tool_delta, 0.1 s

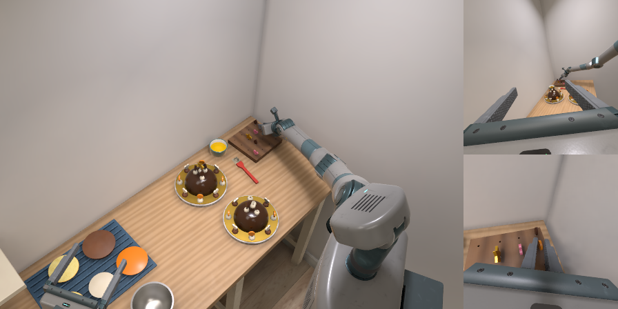R 222 1408 1440, -30 65 70, 92 0 40, 17. L -312 1005 502, 27 7 96, 96 8 -28, 128. Base. Camera 2342, 3 75 66, 100 -5 0

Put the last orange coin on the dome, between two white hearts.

R496501503500500500498 L500500500500500500500 B500500500
